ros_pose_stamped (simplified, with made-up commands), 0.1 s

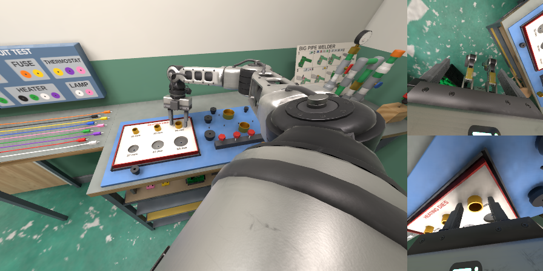R 464 -377 806, -12 27 -95, -91 -42 0, 57. L 360 136 1057, 0 0 -100, 0 -100 0, 110. Base. Head -53 46. Camera 88 -65 1215, 42 -56 -72, -80 -60 0
right_pose: {position: {x: 0.4637, y: -0.3768, z: 0.8059}, orientation: {x: -0.832, y: 0.534, z: 0.126, w: 0.082}}
right_gripper: {position: 0.0569}
left_pose: {position: {x: 0.3605, y: 0.1356, z: 1.0572}, orientation: {x: 1.000, y: 0.000, z: 0.000, w: 0.000}}
left_gripper: {position: 0.1100}
base: {forward: 0.0000, left: 0.0000, turn_left: 0.000}
head: {pan: -0.931, tilt: 0.800}

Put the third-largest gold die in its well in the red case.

right_pose: {position: {x: 0.4637, y: -0.3767, z: 0.8093}, orientation: {x: -0.832, y: 0.534, z: 0.126, w: 0.081}}
left_pose: {position: {x: 0.3605, y: 0.1357, z: 1.0573}, orientation: {x: 1.000, y: 0.000, z: 0.000, w: 0.000}}
base: {forward: -0.0001, left: 0.0000, turn_left: 0.000}
head: {pan: -0.929, tilt: 0.800}
